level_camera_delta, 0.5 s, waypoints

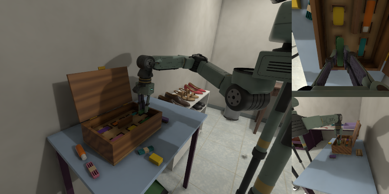R 1 327 669, 0 100 0, -81 0 58, 17. Base. Camera 456, 1 36 93, 100 -3 0

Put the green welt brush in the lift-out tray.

R507510495500504500493 B500500500
